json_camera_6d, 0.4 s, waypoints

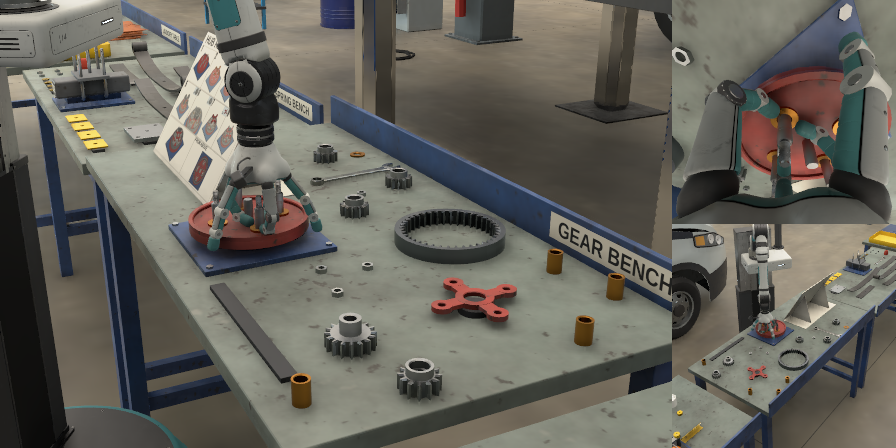R -126 7 1464, 2 93 37, -41 -33 85, 28, tips 0 -22 133, 90 -29 145, 13 18 133, -13 17 133, -89 -29 145. Base. Camera 584, -2 -93 -37
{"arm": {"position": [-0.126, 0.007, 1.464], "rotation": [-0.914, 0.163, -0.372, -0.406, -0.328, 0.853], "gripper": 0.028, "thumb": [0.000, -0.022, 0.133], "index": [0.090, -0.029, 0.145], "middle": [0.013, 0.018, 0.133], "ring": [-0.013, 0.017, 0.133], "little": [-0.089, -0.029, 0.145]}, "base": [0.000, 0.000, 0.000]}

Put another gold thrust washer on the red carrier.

{"arm": {"position": [-0.126, 0.007, 1.464], "rotation": [-0.914, 0.163, -0.372, -0.406, -0.328, 0.853], "gripper": 0.030, "thumb": [0.000, -0.023, 0.133], "index": [0.090, -0.029, 0.145], "middle": [0.014, 0.019, 0.133], "ring": [-0.014, 0.018, 0.133], "little": [-0.089, -0.029, 0.145]}, "base": [0.000, 0.000, 0.000]}
